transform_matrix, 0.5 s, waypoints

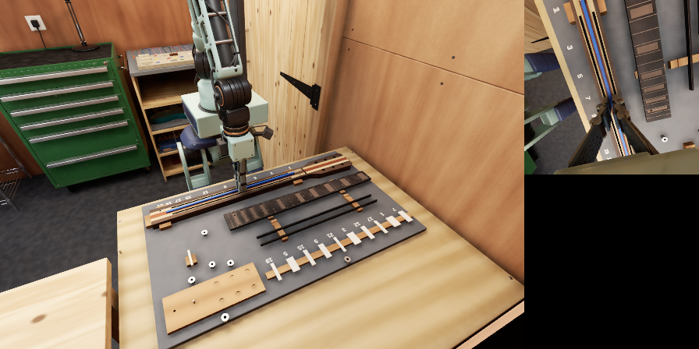R 346 -60 54, 0 1 -100, 100 -5 0, 5. Base. Camera 879 -261 561, -69 35 -64, 46 89 -1
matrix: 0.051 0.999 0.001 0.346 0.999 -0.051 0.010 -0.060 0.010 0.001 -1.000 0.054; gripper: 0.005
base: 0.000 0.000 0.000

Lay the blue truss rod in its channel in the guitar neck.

matrix: 0.051 0.999 0.001 0.346 0.999 -0.051 0.001 -0.059 0.001 0.001 -1.000 0.051; gripper: 0.015
